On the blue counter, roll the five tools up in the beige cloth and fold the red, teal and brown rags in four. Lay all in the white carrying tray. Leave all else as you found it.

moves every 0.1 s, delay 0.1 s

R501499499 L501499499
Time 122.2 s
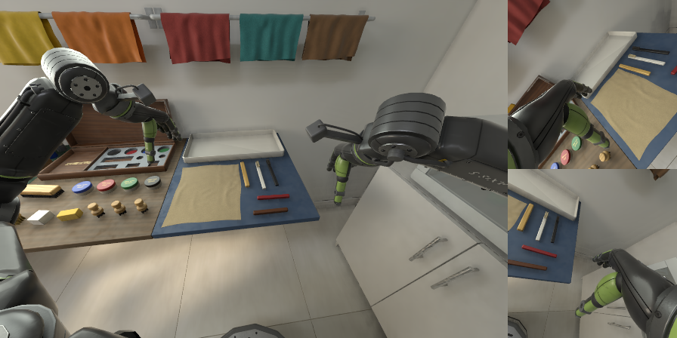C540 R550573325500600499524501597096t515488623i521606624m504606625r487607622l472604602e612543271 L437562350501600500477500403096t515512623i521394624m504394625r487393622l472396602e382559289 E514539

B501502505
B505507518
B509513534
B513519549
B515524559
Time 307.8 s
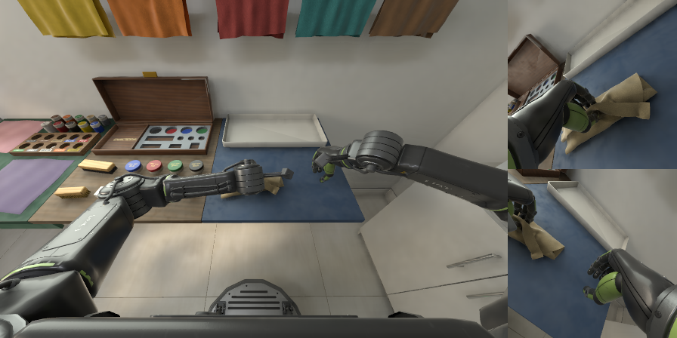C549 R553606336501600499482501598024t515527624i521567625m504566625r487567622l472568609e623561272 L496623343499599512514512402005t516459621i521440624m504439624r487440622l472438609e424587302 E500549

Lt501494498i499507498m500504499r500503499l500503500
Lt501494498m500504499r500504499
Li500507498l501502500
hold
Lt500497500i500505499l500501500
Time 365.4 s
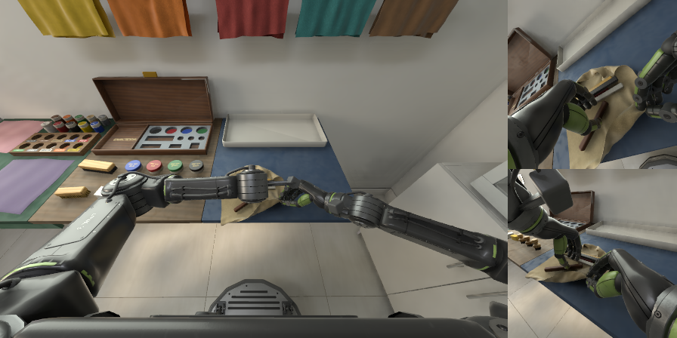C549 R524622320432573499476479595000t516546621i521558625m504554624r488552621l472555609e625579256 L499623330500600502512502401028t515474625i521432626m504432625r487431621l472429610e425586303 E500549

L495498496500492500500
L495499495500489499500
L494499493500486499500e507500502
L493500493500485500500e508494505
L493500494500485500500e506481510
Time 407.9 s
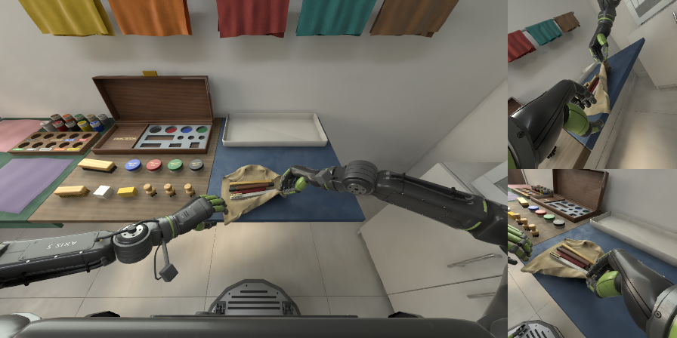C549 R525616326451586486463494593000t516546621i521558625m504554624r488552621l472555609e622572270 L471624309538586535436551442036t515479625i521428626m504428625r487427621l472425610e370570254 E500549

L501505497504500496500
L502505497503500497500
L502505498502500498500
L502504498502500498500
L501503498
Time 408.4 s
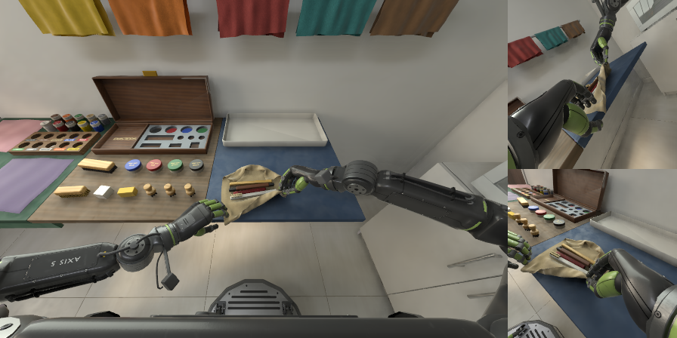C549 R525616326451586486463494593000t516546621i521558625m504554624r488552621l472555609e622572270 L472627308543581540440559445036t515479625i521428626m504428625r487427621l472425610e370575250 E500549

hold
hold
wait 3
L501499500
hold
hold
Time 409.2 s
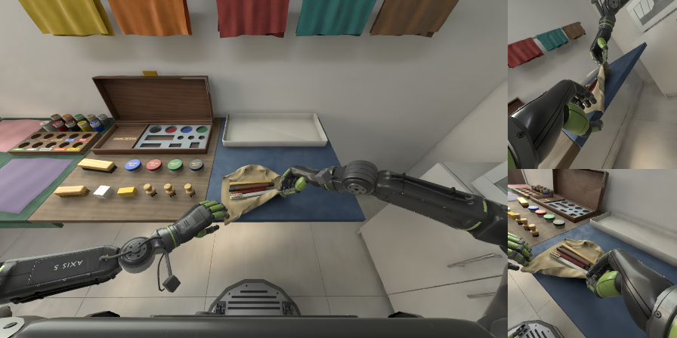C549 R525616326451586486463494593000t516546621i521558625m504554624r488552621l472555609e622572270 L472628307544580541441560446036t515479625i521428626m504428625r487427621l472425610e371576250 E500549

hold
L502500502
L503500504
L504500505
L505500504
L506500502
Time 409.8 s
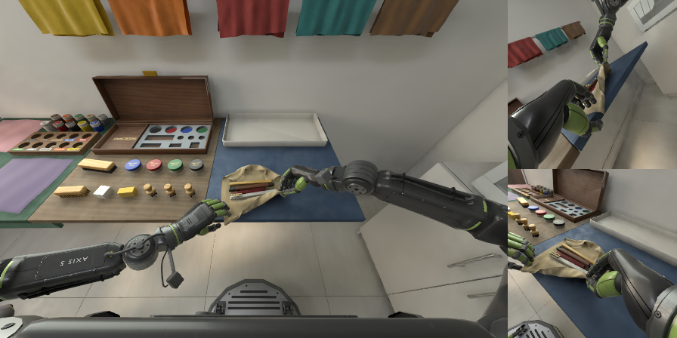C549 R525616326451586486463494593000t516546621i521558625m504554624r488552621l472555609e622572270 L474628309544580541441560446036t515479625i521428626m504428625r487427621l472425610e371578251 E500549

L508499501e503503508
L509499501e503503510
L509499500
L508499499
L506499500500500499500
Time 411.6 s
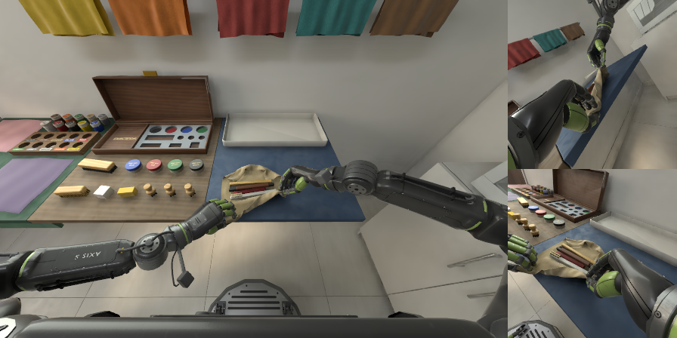C549 R525616326451586486463494593000t516546621i521558625m504554624r488552621l472555609e622572270 L480627309545580540441560446009t517461621i521439624m504435624r487436621l472434609e374581256 E500549

Lt499500500i500501500m500502500r500503500l501503500
L500498499i500502500
L500498499t500497499m500502500l500502500
L500497498i500502500r500501500
Lm500501500
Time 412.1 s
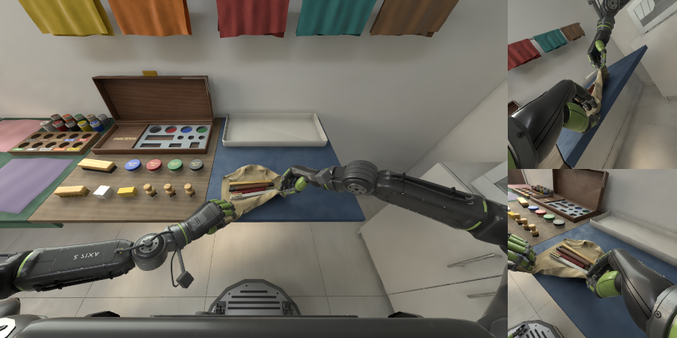C549 R525616326451586486463494593000t516546621i521558625m504554624r488552621l472555609e622572270 L479627309545580540441560446010t516463622i521439624m504436624r487440621l473438609e374580256 E500549

L500498499t500499500r500501500l500501500
L500498499t500499500i500501500m500501500r500501500
Lm500501500r500501500l500501500
Lt500499500m500501500r500501500l500501500
L500499499t500499500i500501500m500501500r500501500
Ll500501500
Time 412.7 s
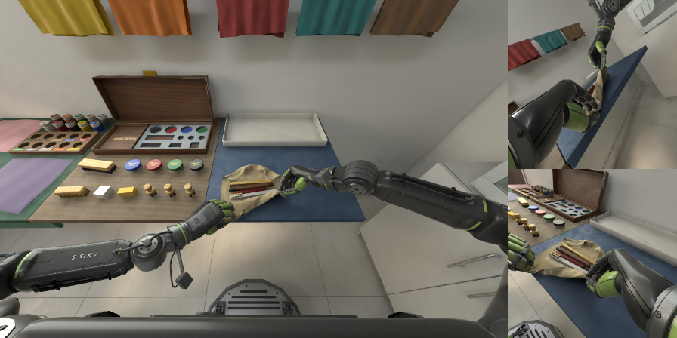C549 R524616326451586486463494593000t516546621i521558625m504554624r488552621l472555609e622572270 L479626308545580540441560446005t516460622i521442624m504439624r487442621l473440609e374580256 E500549

Lt500499500m500501500r500501500
Lt500499500i500501500l500501500
Lm500501500r500501500
Lt500499500m500501500r500501500l500501500
Lt500499500i500501499m500501500r500501500
Lm500501500r500501500l500501500
Lt500499500i500501500
L500498500
hold
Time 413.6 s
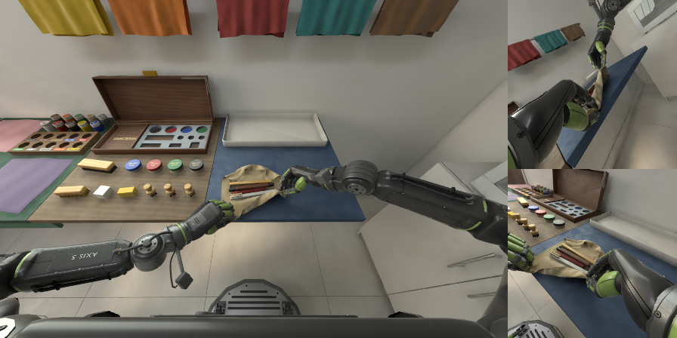C549 R524616326451586486463494593000t516546621i521558625m504554624r488552621l472555609e622572270 L479626308545580540441560446001t516458622i521444624m504441624r487444621l472442609e373580256 E500549

L500498500t500499500i500501500m500501500r500501500l500501500
L500497501500500501500
L500495501499500502500t500498500
L499494502498500503500i500502500m500501500r500501500l500501500
L499493503497500503500
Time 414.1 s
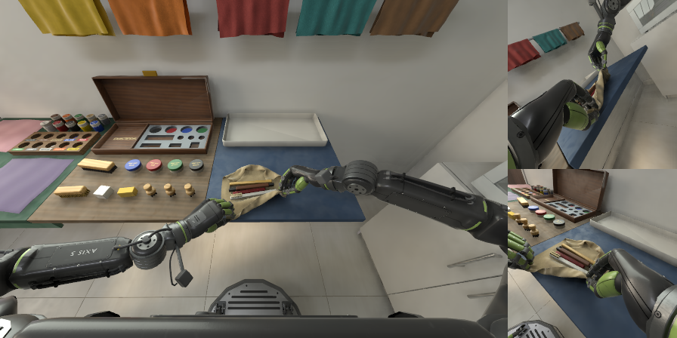C549 R525616326451586486463494593000t516546621i521558625m504554624r488552621l472555609e622572270 L479625309543581539440558445000t516458622i521444624m504442624r487445621l472443609e373579257 E500549

L499493502497500503500t500498499m500501500r500502500l500501500
L499493502497500504500t500497499i500502499m500501500l500501500
L499494502497500504500m500501500
L499495501497500503500
Li500503499
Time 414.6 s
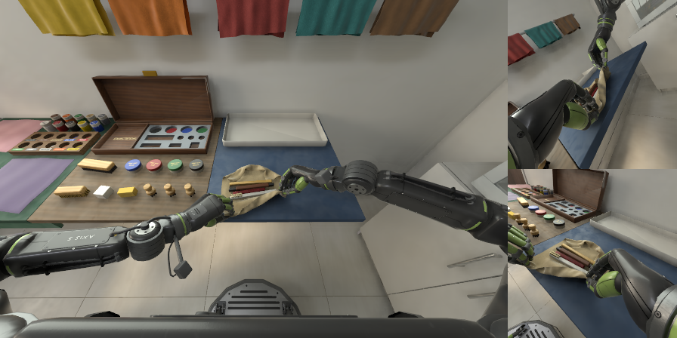C549 R524616326451586486463494593000t516546621i521558625m504554624r488552621l472555609e622572270 L479622310537586535436551442000t516457622i521444625m504443624r487447621l472445609e373574261 E500549

hold
hold
R500498501 L500495503498500503500
R500497502499499499500 L499491507495499506500
R500496504498499499500 L499488510493499508500t500497499m500501500
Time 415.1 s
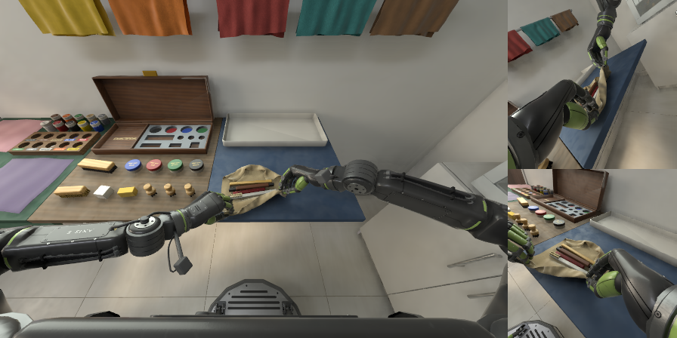C549 R525616327451586486463494593000t516546621i521558625m504554624r488552621l472555609e622572270 L478620311534588532435547440000t516457622i521444625m504443624r487447621l472445609e373572263 E500549

R500496505498499499500 L499487511491499510500
R500497505498499499500 L499487512491499510500l500501500
R500496505498499499500 L499489512491500510500t500495499i500504499
R500497505497498498500 L498492511490500509500t500497499i500503499e511473522
R499497505497498497500 L498493511490499508500t500496499i500504499r500501500e511474520
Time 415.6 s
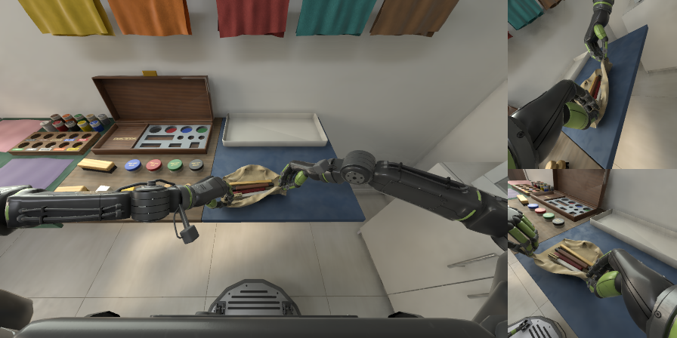C549 R525614329453586481460499592000t516546621i521558625m504554624r488552621l472555609e620571273 L477615317517597517429524434000t516457622i521444625m504444624r487447621l472445609e377560275 E500549

R499497506497498497500 L499494512490499508500t500497499
R499498506497497496500 L499495512490499508500
R499497507497496495500 L499495513490499507500t500496499m500501500l500501500
R499498507496496495500 L498496512489499506500t500497499
R499498507496496496500 L498497512489499504500
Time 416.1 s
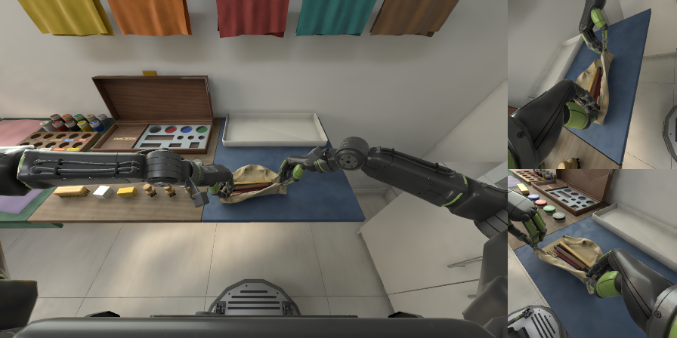C549 R524614333461588473456508589000t516546621i521558625m504554624r488552621l472555609e617570279 L475613323504600498429501430000t516457623i521444625m504445624r487448621l472446609e384548285 E500549

R498498507496496496500 L498498512490498503500t500496499r500501500
R498499508496496496500 L498499513490498502500
R498500509496496496500 L498501513489498501500
R499501510496496496500 L498502513488498501500
R498501510496495496500 L498502513488498501500i499505499m500501500
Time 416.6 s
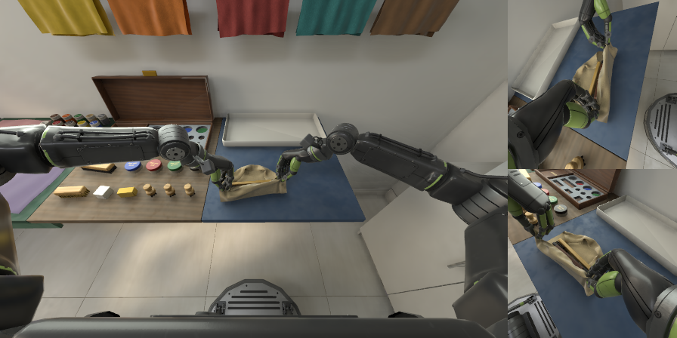C549 R524614338470588463450518584000t516546621i521558625m504554624r488552621l472555609e611569286 L474613330500597477431483430000t516457623i521444625m504445624r487449621l472447609e390544291 E500549

R498502509496495496500 L498502513488498500500
R498502508496496496500 L498502512490498500500l500501500
R499501507497497497500 L498502509492498501500t501495498m500501500r500501501
R499500505498498498500 L499501506494499501500i500505498
R500500502499499499500 L500500503497500500500r500501500
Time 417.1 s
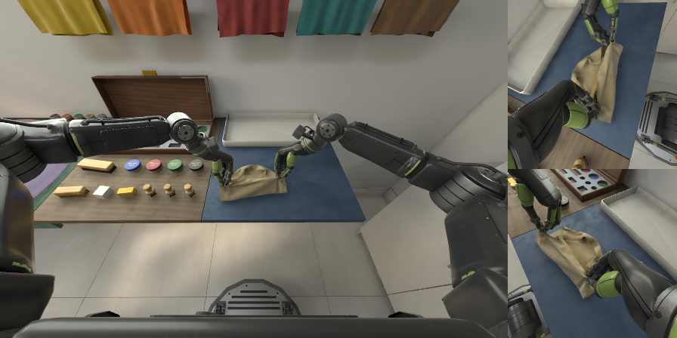C549 R524615342478587455445528579000t516546621i521558625m504554624r488552621l472555609e604569293 L473614335500591458434469432000t515457623i521445625m504446624r487449622l472447609e396546296 E500549

R500499500 L500500500499500500500
hold
L500499499
L500499500
R500500503499499499500 L500500503499500500500e503499502
R500502506498498498500 L499502507498500500500e508501506
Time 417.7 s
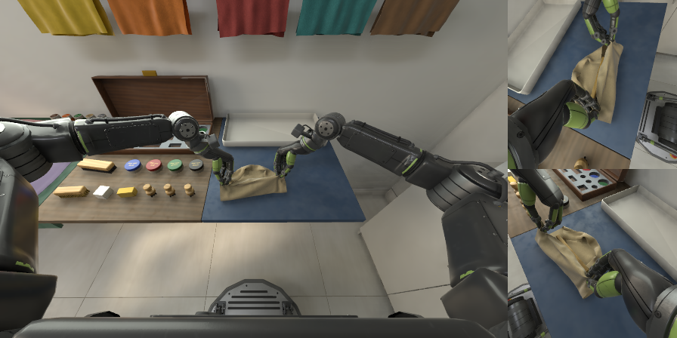C549 R523615343479586454445529578000t516546621i521558625m504554624r488552621l472555609e603569294 L474614336500590456433467433000t515457623i521445625m504446624r487450621l472447609e397547297 E500549

R499503509498497498500 L499503511497500500500
R499503510498497498500 L499503512496499500500
R499503509498497498500 L499504510497500500500
R500503507499497498500 L500504509498500500500
R500504506499497498500 L500504507498500500500
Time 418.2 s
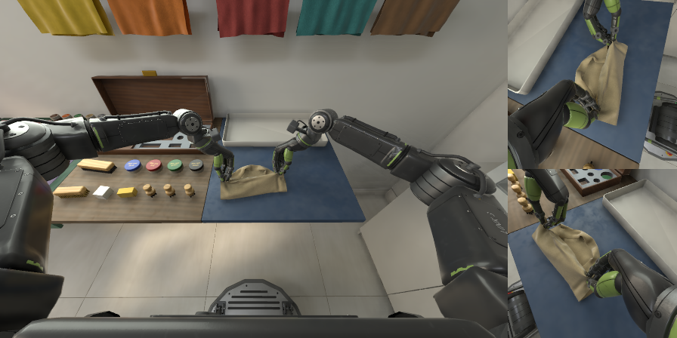C549 R523618348485585449442534574000t516546621i521558625m504554624r488552621l472555609e597569298 L473616342500587451433464435000t515457623i521445625m504446624r487450621l472447609e401549300 E500549

R500505505 L500505506498500500500
R499505505500498499500 L500506505
R499506504500497499500 L500506505499500500500
R500506503500498499500 L500506504
R500506503500498499500 L500507503499500500500
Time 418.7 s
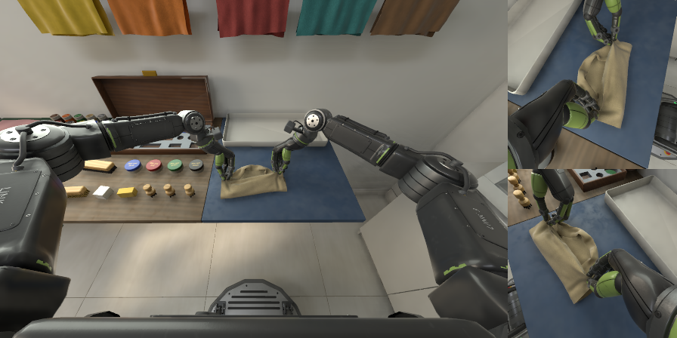C549 R523621351490585448439536570000t516546621i521558625m504554624r488552621l472555609e592570301 L473620345500585448433462436000t515457623i521445625m504446624r487450621l472447609e405552302 E500549

R500504502 L500505502
R500503501500499499500 L500503502
L500501501
hold
R500499499 Lt501493498
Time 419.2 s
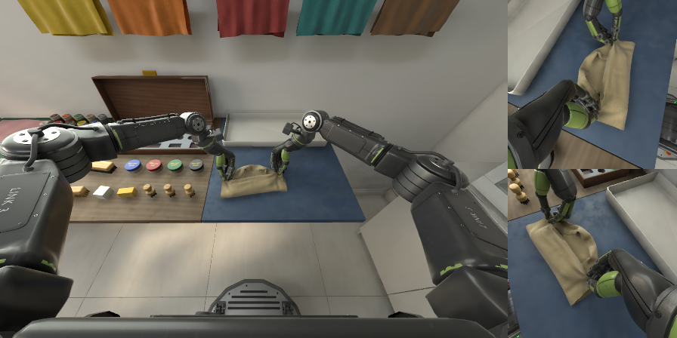C549 R523623352492585447438537569000t516546621i521558625m504554624r488552621l472555609e590571302 L473622347501585447433461436000t515458623i521446625m504446624r487450621l472447609e407554303 E500549

Lt500494498
Lt501492497i500505498
R500500499504499499500 L500501498504500500500t501490497i499507498m500501500
R500502498509499498500 L500503498509500500500t501489495m500502499
R501503497511499497500e511496495 L499504498511500501500t501487495i499509497e491494495
R501503497512499497500 L499505498512500501500t502484493i500510496m500503498r500501500l501501500e491493495
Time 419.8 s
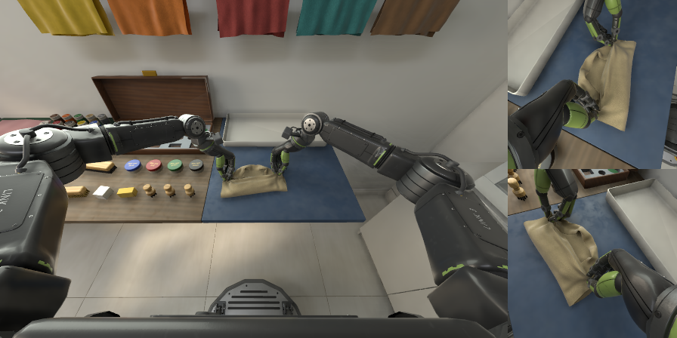C549 R523624352494589455438533571000t516546621i521558625m504554624r488552621l472555609e591571301 L473623347501589455433467433000t515458623i521446625m504447624r487450621l472448609e405554302 E500549

R501502497512499498500 L499503498512500500500t502486495i500509497m500502499
R501502496510499498500 L499502496510500500500t501492497i499505498m500501500
R501502495509499498500 L499503495509500500500t501490497i499506498
R501502494508500498500 L498504495509500500500t501488495i499508497m500502499
R501502494507500499500 L498504494507500500500t502486495i499509497
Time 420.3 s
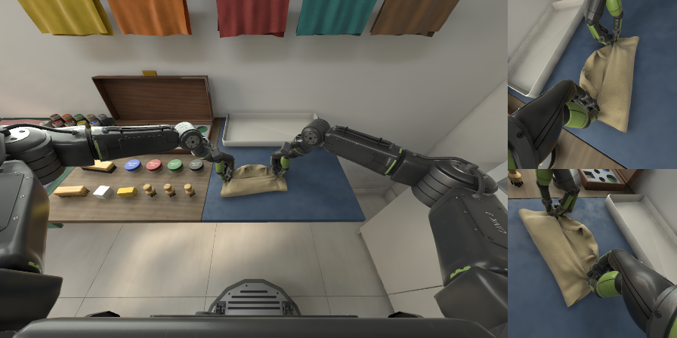C549 R524626351499596473438521575000t516546621i521558625m504554624r488552621l472555609e597569298 L473625347500596473434480428000t515457623i521446625m504447625r487451621l473448609e399550299 E500549

R501501495505500499500 L500501495505500500500t502484493i499511496m500504498l500501500
R501500497503500500500 Lt502483493
R501499498501500500500
hold
Lr500501500
L499501498
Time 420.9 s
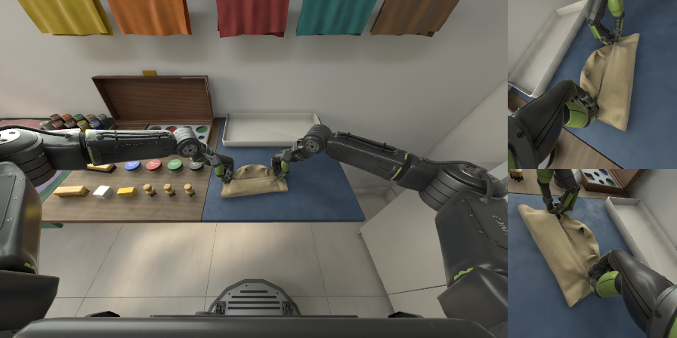C549 R524627350500598479438516577000t516546621i521558625m504554624r488552621l472555609e600570296 L473625346501598479434485427000t515456623i522446626m503447624r487451621l473449609e397550297 E500549

hold
hold
Lm501504498
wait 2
Rt500504498i500493498m500499500r500502501l500501500 Lt501488495i499509496m500502499r500498500l499498500
Rt500496501i500498500m500503501r500506501l500505501 L499500499t500500499i499501498m500497500r500492501l499494500
Rt499487503i500503500m500507501r500509500l500507500 Lt500510501i499494500m500492501r500490500l500487501
Rt499486503i500504500m500507501r500508500l501507500 Lt500514502i499493500m500492501l500490500
R500499500i500505501l500506500 Lt500513502i500493501m500493501r500492500l501493500
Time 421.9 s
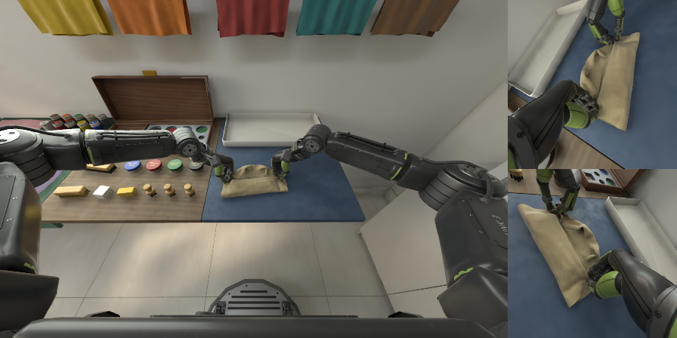C549 R524627350500598479438516577001t516541623i521558625m504557625r488558622l472559609e600570296 L472625346501598479434485427000t515458623i521444625m504444624r487445622l472443609e397550297 E500549

Rm500502500l500504500 Lt500506500i500497500m500493501l500497500
Rt500499500i500501500l500502500 Lt500501500l500498500
R500499499 Lm500494502
hold
R501498500t500498500i500502500m500503500r500503500l500502500 L500499499t500502500i500497500m500493502r500496500l500497500
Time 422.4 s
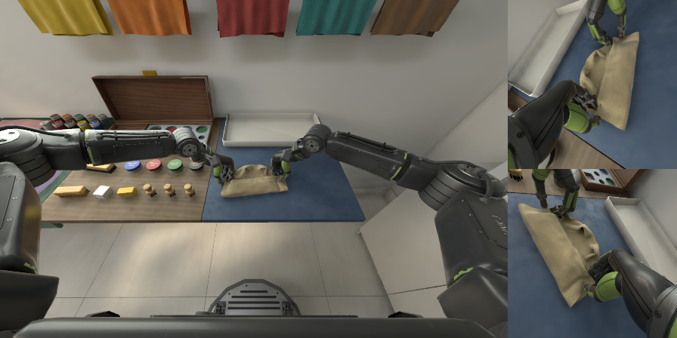C549 R524627350500598479438516577016t515531624i521562625m504562625r488562622l472565609e600570296 L472625346500598479434485427016t515469625i521438625m504438624r487438622l472435609e397550297 E500549

R502497501501499500500t500496500i500504500m500504500r500504500l500504500 L498497500501501500500t500504500i500496500m500491502r500495500l500496500
R504494502m500504500 L496495502m500491502
R504492502502498501500 L496493504502502500500m500493502
R504490503503497501500t500498500i500502500m500502500r500502500l500502500 L496491505503503499500t500502500i500498500m500498500r500499500l500498500
R502490504503496500500i500501500 L498490505503503499500t500501500i500499500m500503499
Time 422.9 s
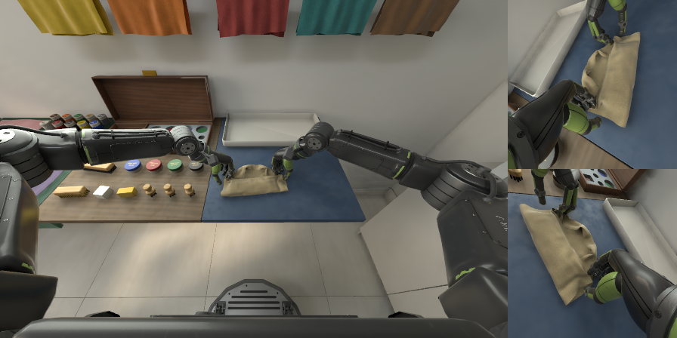C549 R526625351500598481437515576024t515528624i521566625m504566625r488566622l472569609e601569295 L471624347500598481433486428026t515473625i521434625m504429626r487433622l472432609e396549296 E500549

R499489504504495500500l500501500 L501490506504504500500m500504499
R497489504505493500500 L504489507505505501500
R495489504506492500500 L506489508506505501500
R494489504506492500500 L507489508506505501500m500501500
R493489503506492500500 L507489507506506500500e506493504
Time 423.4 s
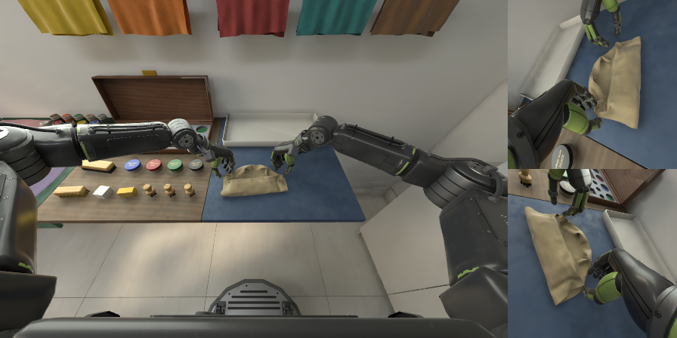C549 R525620354501599489429509569026t515527624i521567625m504567625r488568622l472570609e601568296 L472619351499599489427492432026t515473625i521433625m504432626r487432622l472430609e396548296 E500549

R494490502505493500500 L506490506505505500500e506495504
R495493501504494499500 L505493504504503500500
R497496501503496499500 L503495502503502500500
hold
hold
